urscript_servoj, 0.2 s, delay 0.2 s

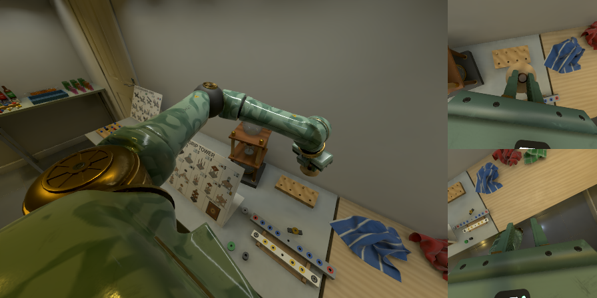R joints 62 91 -24 130 141 -123 82, 335 -396 501, 38 0 -92, 0 -100 0, 34. L joints 94 37 -102 96 84 -71 79, 575 160 300, 49 -9 -87, -17 -99 0, 18. Torso joints 457. Base. Head 51 40. Camera 85 66 704, 48 59 -65, 78 -63 0
servoj([1.0811, 1.5919, -0.4271, 2.2607, 2.4622, -2.1405, 1.4355]) # right
rq_move(177) # right
servoj([1.6416, 0.6440, -1.7869, 1.6832, 1.4599, -1.2410, 1.3718]) # left
rq_move(212) # left
set_torso([0.457])
set_base([0.000, 0.000, 0.0000])
set_head([0.8925, 0.7026])

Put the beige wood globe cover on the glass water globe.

servoj([1.0807, 1.5930, -0.4270, 2.2626, 2.4616, -2.1398, 1.4363]) # right
servoj([1.7759, 0.8319, -1.7940, 1.7251, 1.6122, -1.3139, 1.3124]) # left
rq_move(253) # left
set_base([0.000, 0.000, 0.0001])
